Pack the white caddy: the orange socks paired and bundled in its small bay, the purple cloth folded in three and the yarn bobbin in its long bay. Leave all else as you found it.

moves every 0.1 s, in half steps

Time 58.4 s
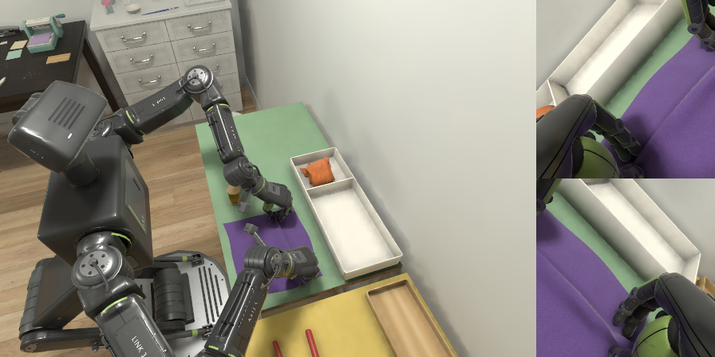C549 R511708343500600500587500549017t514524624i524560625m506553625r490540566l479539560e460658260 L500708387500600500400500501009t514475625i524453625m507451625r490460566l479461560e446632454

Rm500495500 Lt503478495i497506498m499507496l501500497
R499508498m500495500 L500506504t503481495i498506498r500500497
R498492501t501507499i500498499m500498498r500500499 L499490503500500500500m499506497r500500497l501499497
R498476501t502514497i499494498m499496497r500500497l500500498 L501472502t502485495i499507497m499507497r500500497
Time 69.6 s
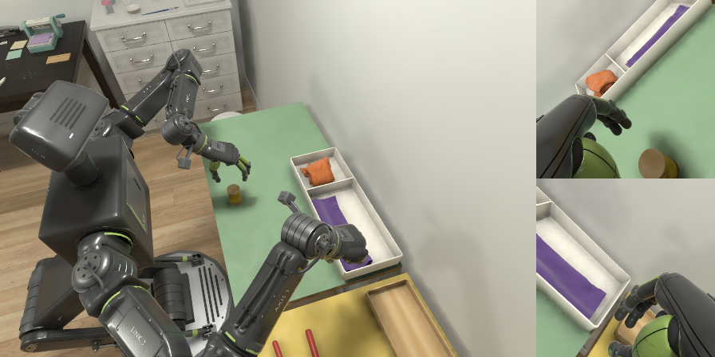C549 R532668334500600500589500545022t515528624i524566625m506565625r490540566l479539560e465646267 L464682406505600500401505491065t515493625i524414626m507414625r490460566l478461560e428633481

hold
L496520502
L496542502
L496554502
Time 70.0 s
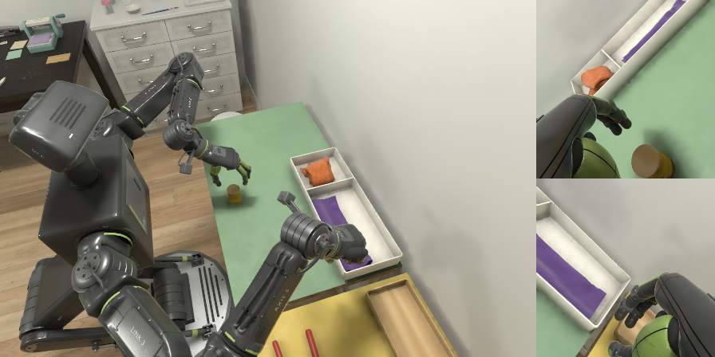C549 R532668334500600500589500545022t515528624i524566625m506565625r490540566l479539560e465646267 L464687406505600500401505491065t515493625i524414626m507413625r490460566l478461560e429636481

L496556502
L496552502
L498544501
L498526501
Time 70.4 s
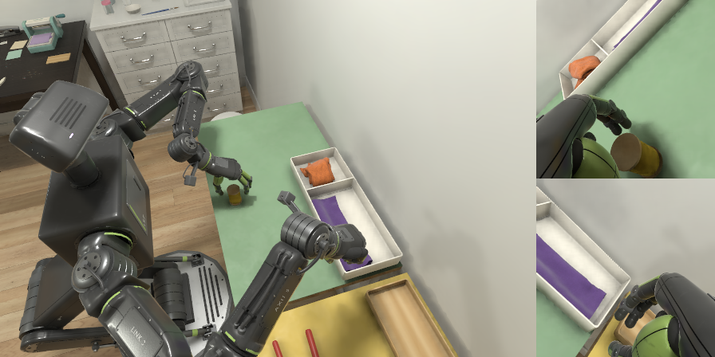C549 R532668334500600500589500545022t515528624i524566625m506565625r490540566l479539560e465646267 L464700406505600500400505491065t515493625i524414626m507413625r490460566l478461560e432643481

hold
hold
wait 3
L499496503
hold
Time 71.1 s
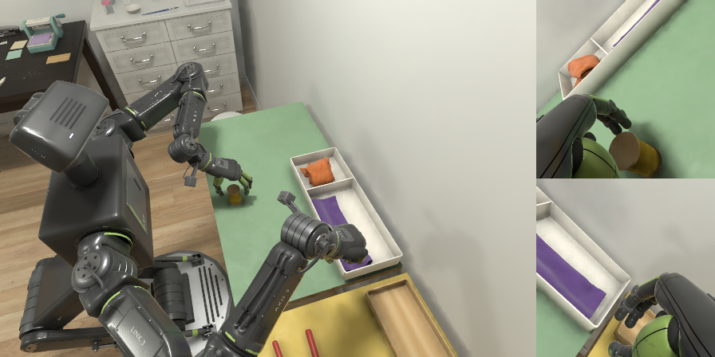C549 R532668334500600500589500545022t515528624i524566625m506565625r490540566l479539560e465646267 L464700407505600500401505491065t515493625i524414626m507413625r490460566l478461560e432644481

hold
hold
Lt500489500i500511500m500512500
hold
Lt500489500i500511500m500512500
